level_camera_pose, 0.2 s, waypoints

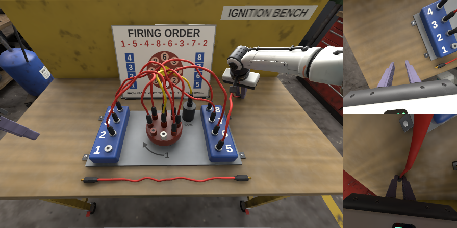R 339 468 513, 42 87 25, -76 19 63, 16. L -446 370 230, 4 98 17, 97 0 -25, 39. Base. Head 0 50. Camera 491, 0 77 64, 100 0 0
R585617378542587525424519563016 L389593308504598517597500475039 B500500500 E500500

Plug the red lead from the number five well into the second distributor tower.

R585617378542587525424519563000 L389593308504598518597501476039 E498497
